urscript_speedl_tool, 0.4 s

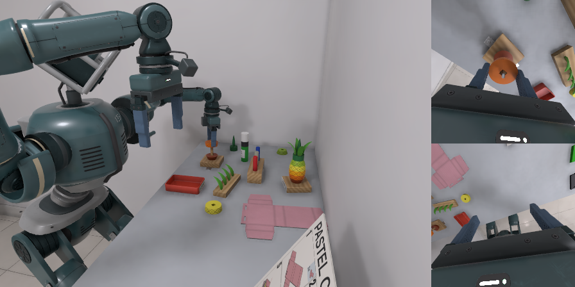R -116 177 549, 0 100 0, -40 0 -91, 110. L -30 428 1160, -5 100 -2, 26 -1 -97, 56. Base. Camera 535, -1 35 94, 100 3 0

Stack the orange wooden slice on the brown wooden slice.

speedl(in_tool([0.000, 0.000, 0.000, 0.00, 0.00, 0.00]), a=5) # right
rq_move(0) # right
speedl(in_tool([0.004, -0.002, 0.093, -0.01, 0.00, 0.02]), a=5) # left
rq_move(147) # left
set_base([0.000, 0.000, 0.000])
